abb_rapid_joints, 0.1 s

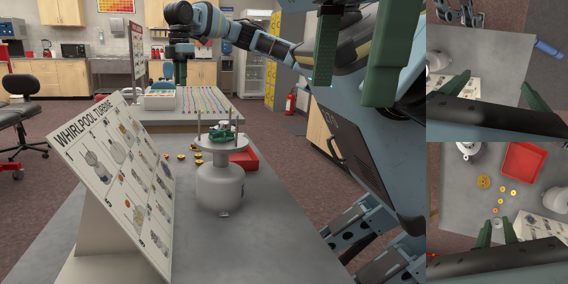R joints 145 40 -98 88 109 -98 9, 550 -233 269, 0 2 -100, -63 78 1, 24. L joints 60 121 1 122 131 -100 28, 295 417 348, 0 0 -100, 0 100 0, 110. Torso joints 345. Base. Camera 408 682 375, 3 -95 -32, -100 -4 1
T_ROB_R: MoveAbsJ [145.2,39.9,-97.9,87.9,108.7,-97.7,9.1], vmax, fine, tool0;
T_ROB_R: g_MoveTo 24.0;
T_ROB_L: MoveAbsJ [59.6,120.8,1.4,121.6,130.7,-100.4,28.0], vmax, fine, tool0;
T_ROB_L: g_MoveTo 110.0;
Set_torso [344.8];
Set_base [0.0,0.0,0.0];

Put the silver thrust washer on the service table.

T_ROB_R: MoveAbsJ [140.7,42.8,-99.6,88.2,104.4,-93.7,5.6], vmax, fine, tool0;
T_ROB_R: g_MoveTo 14.7;
T_ROB_L: MoveAbsJ [59.7,120.8,1.4,121.6,130.7,-100.5,28.0], vmax, fine, tool0;
